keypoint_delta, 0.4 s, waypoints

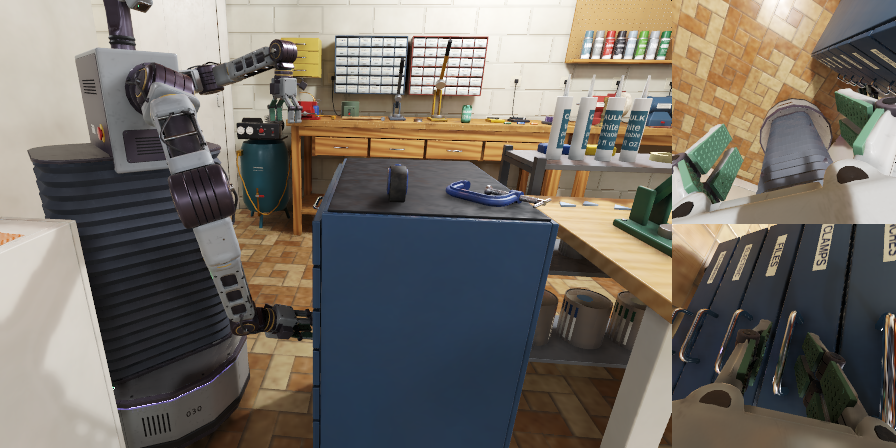R -60 662 966, 74 44 50, 54 -84 -5, 40. L -183 105 1406, 0 100 0, 64 0 -77, 112. Camera 1091, 1 33 94, 100 -2 0

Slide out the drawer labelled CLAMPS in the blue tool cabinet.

R501500499521466498478533502 L500500500500500500500500500
